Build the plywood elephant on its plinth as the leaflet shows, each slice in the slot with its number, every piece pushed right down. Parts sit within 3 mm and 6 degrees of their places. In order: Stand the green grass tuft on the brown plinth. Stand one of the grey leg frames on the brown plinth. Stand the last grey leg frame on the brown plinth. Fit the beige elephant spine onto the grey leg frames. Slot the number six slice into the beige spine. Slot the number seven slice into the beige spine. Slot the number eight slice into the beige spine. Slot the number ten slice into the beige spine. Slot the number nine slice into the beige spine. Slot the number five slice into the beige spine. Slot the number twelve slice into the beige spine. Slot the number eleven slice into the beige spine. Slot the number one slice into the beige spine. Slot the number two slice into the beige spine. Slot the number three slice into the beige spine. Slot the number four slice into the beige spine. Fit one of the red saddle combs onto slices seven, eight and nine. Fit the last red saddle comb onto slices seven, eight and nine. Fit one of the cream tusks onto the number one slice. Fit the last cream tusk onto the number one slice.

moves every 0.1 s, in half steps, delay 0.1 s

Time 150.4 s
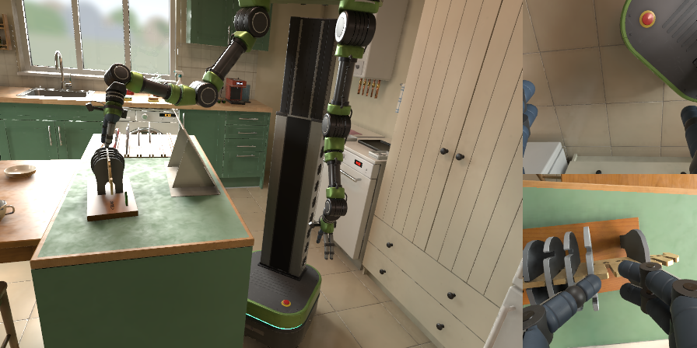C520 R369588541475597504459486590015t500483645i512516647m488516646e445545606 L591698571501600491486510599126t500575645i512426647m488426647e587563596

R504508502
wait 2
R501500502
Rt500499501
R501486504
R501464507500502500500
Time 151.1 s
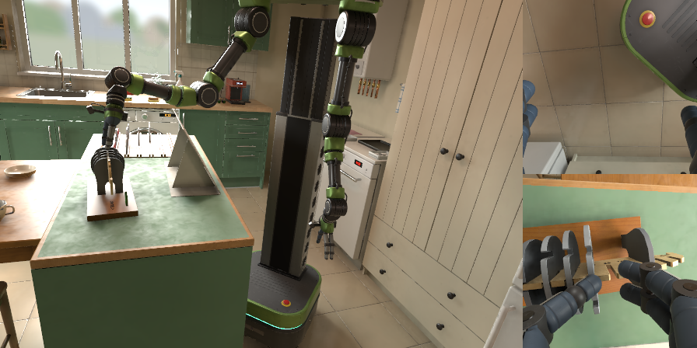C520 R370589541475597504459486590015t500484645i512516647m488516646e445545606 L591698571501600491486510599126t500575645i512426647m488426647e587563596

R496448524500508500500t500499500
R494446549500516500500
R488464583500526500500
R483486611500536500500
R480504629500542500500
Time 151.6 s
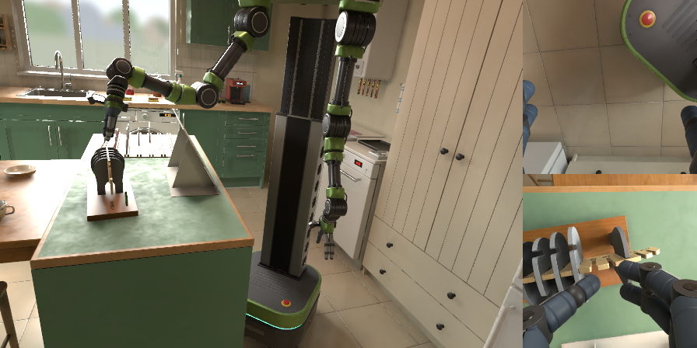C520 R368581550475597506468486594016t500482646i512516647m488516646e446548611 L591698571501600491486510599126t500575645i512426647m488426647e587563596

R479514637500544500500
R478516639500546500500
R479516640500546500500
R478516639501546502500
R479516640501546502500
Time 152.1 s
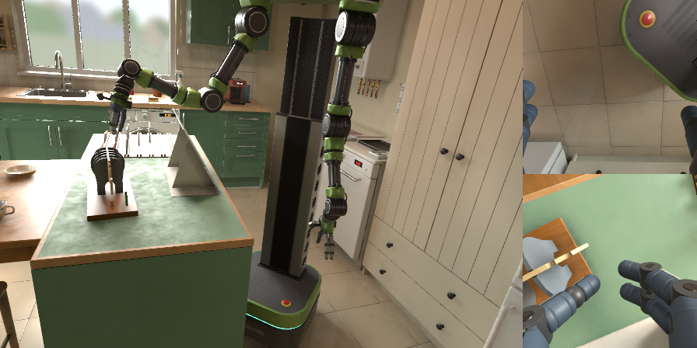C520 R363584579479597513501487599016t500482646i512516647m488516646e451554624 L591698571501600490486510599126t500575645i512426647m488426647e587563596

R479516640503546500500
R478516641502546499500
R478514639500546500500
R478516639500546500500
R478516639501546502500
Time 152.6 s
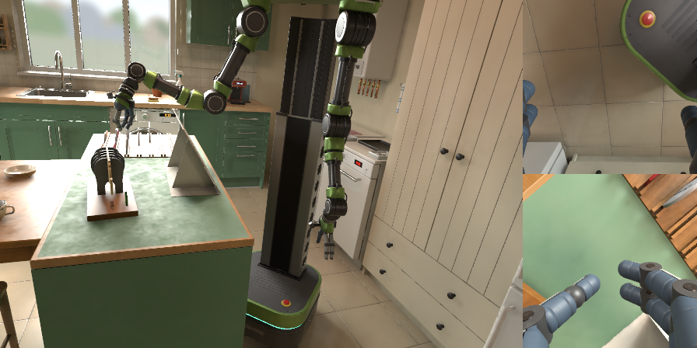C520 R358588609485597519533487593016t500482646i512516647m488516646e454556633 L591698571501600490486510599126t500575645i512426647m488426647e587563596

R479516640501544502500
R479516640501544502500
R479514640500546500500
R478514639500546500500
R479516640500546500500
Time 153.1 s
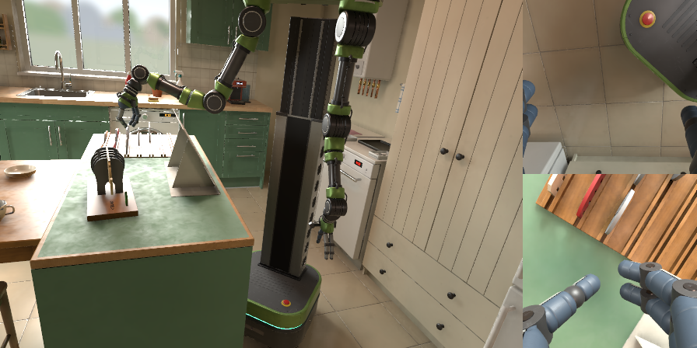C520 R354591638492597523562487577016t500482646i512516647m488516646e452556640 L591698571501600490486510599126t500575645i512426647m488426647e587563595

R478516641501546502500
R478516641501546502500
R478514639503546500500
R478514639501544502500
R480516632501542502500
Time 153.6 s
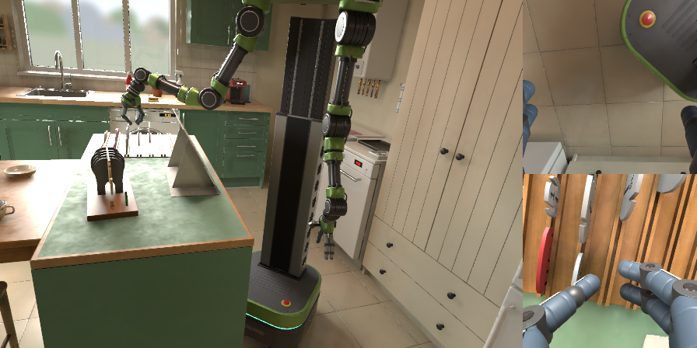C520 R349595668500597524584487552016t500482646i512516647m488516646e446552648 L591698571501600490486510599126t500575645i512426647m488426647e587563595

R482522622500540500500
R486530595500532500500
R493538563501520502500
R499536533501510502500
R502522512
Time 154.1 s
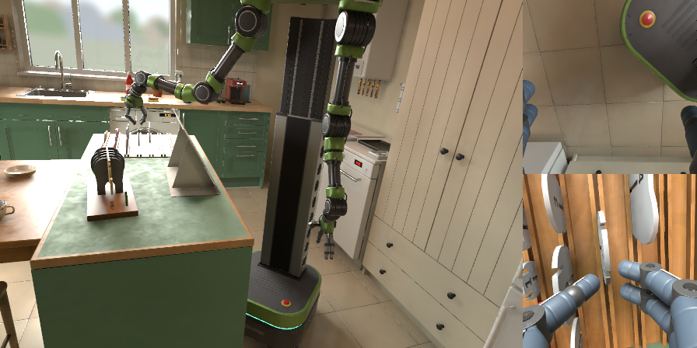C520 R345602689506597523594487531016t500482646i512516647m488516646e441548655 L591698571501600490486510599126t500575645i512426647m488426647e587563595

hold
hold
hold
hold
hold
R502498499
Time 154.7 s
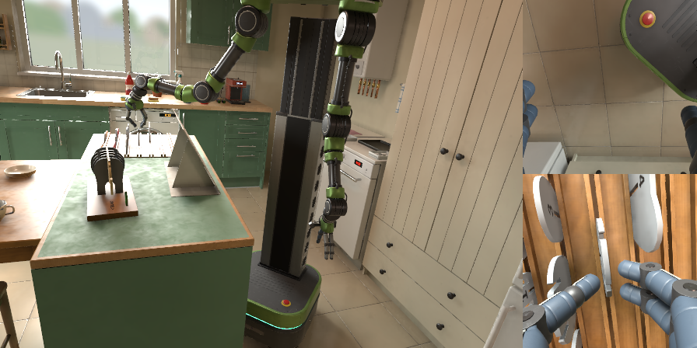C520 R345604690506597524595487530016t500482646i512516647m488516646e441548655 L591698571501600490486510599126t500575645i512426647m488426647e587563595

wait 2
R502500499
R503506497
R503520497
R503534497
R504540499
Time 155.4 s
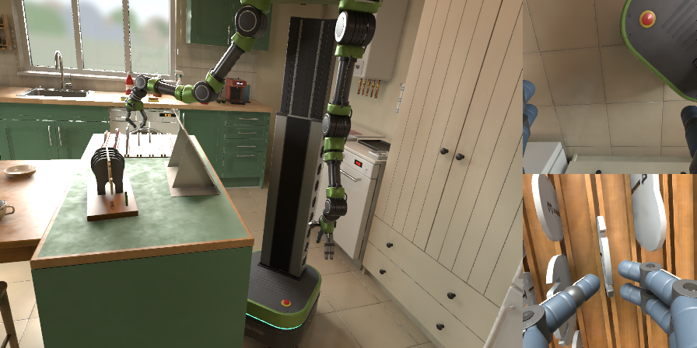C520 R345607689506597524595487530016t500482646i512516647m488516646e441548655 L591698571501600490486510599126t500575645i512426647m488426647e587563595

R503538500
R503524500
hold
hold
hold
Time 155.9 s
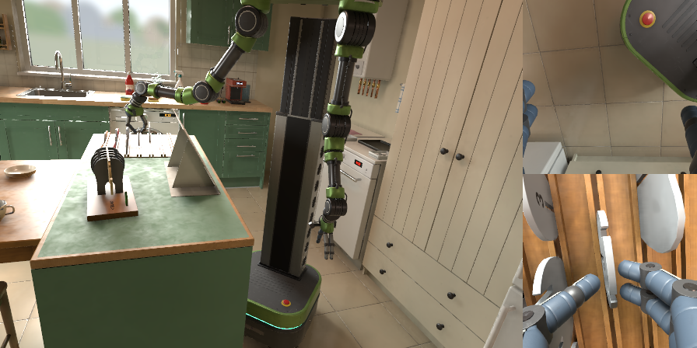C520 R345612689506597524595487530016t500482646i512516647m488516646e440548655 L591698571501600490486510599126t500575645i512426647m488426647e587563595

Rt500505500i500495500m500497500
Rm500496500
Rt500505500i500495500
Rt500505500i500494500m500496501
Rt500505500i500494500m500496500
Rt500505500i500494500m500495500
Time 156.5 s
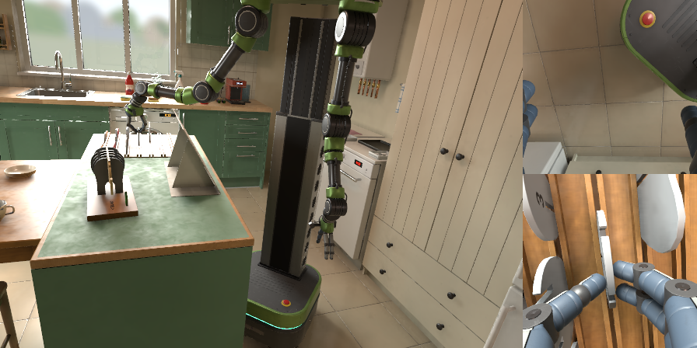C520 R345612689506597524595487530004t500489646i512510647m488511647e441548655 L591698571501600490486510599126t500575645i512426647m488426647e587563595

Rt500500499i500499500m500494500
Rt500502499i500497499m500499500
Rt500511495i500490496m500493497
Rt500521490i500484492m500488493
Rt500527485i500479489m500482490
R503494500i500479489
